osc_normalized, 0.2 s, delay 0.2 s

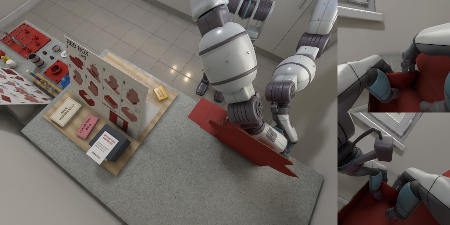R 751 256 938, 6 19 -98, 21 96 20, 68, tips 21 13 153, 30 102 155, 6 102 154. L 723 306 876, 59 -14 -79, -21 -98 1, 23, tips 22 -36 153, 30 -80 154, 6 -77 152. Base. Camera 1010 -28 1620, -33 -17 -93, -41 91 -2

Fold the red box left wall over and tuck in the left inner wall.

[-0.001, 0.001, 0.104, 0.000, 0.000, 0.000, -0.15, 0.000, 0.000, 0.000, 0.000, 0.000, 0.000, 0.000, 0.000, 0.000, -0.002, 0.004, 0.039, 0.000, 0.000, 0.000, 0.44, 0.000, 0.000, 0.000, 0.000, 0.000, 0.000, 0.000, 0.000, 0.000, 0.000, 0.000, 0.000]
